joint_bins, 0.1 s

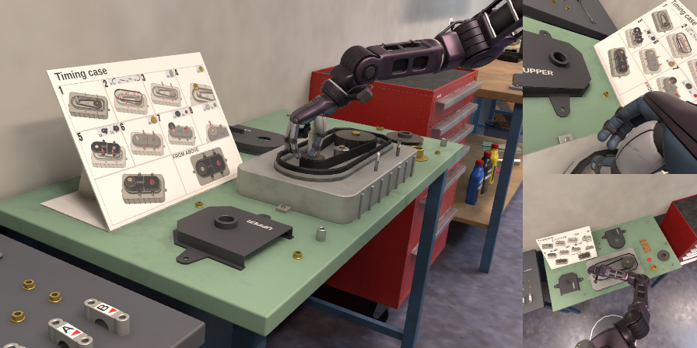R joints 34 43 -56 93 40 -47 23, 514 -153 117, -1 3 -100, 92 39 0, 14, tips 12 26 104, 20 53 106, 5 53 105, -8 34 55, -18 32 50. Torso joints 883. Base. Camera 300 937 455, 25 -91 -33, -96 -29 7

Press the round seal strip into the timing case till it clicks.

123 117 135 132 103 102 160 45 128 128 128 128 128 128 128 128 128 128 128 128 128 128 128 128 128 128 128
